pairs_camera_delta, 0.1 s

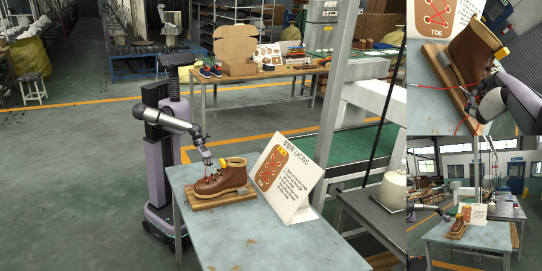R 24 158 1587, 4 89 45, 52 36 -77, 0, tips 14 32 90, 16 44 91, 6 37 58, -8 35 51. Base. Camera 968, -1 -90 -44

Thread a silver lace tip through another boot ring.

position x=-10 y=-25 z=-50 rotation rx=+1.3 ry=+12.1 rz=+4.8 thumb thumb_x=+0 thumb_y=+2 thumb_z=-1 index index_x=+0 index_y=-2 index_z=-1 middle middle_x=+0 middle_y=+0 middle_z=+0 ring ring_x=+0 ring_y=+0 ring_z=+1 | base forward=+0 left=+0 turn_left=+0.0
